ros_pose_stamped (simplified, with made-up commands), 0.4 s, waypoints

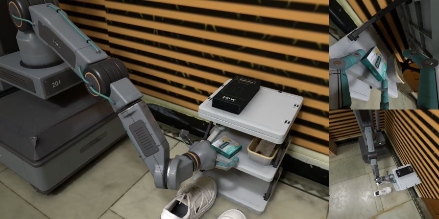R 716 155 208, 21 97 -14, 86 -11 50, 100, tips 0 -57 147, 49 28 147, -53 32 147. Camera 967 -556 794, -48 70 -53, 83 56 0
pose: {position: {x: 0.7158, y: 0.1547, z: 0.2080}, orientation: {x: -0.445, y: -0.612, z: -0.599, w: 0.263}}
gripper: {position: 0.1004}
thumb: {thumb_x: 0.0000, thumb_y: -0.0571, thumb_z: 0.1468}
index: {index_x: 0.0485, index_y: 0.0277, index_z: 0.1468}
middle: {middle_x: -0.0525, middle_y: 0.0323, middle_z: 0.1468}

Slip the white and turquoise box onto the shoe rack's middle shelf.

pose: {position: {x: 0.7085, y: 0.1250, z: 0.2116}, orientation: {x: -0.446, y: -0.611, z: -0.598, w: 0.265}}
gripper: {position: 0.1019}
index: {index_x: 0.0489, index_y: 0.0278, index_z: 0.1468}
middle: {middle_x: -0.0571, middle_y: 0.0291, middle_z: 0.1457}
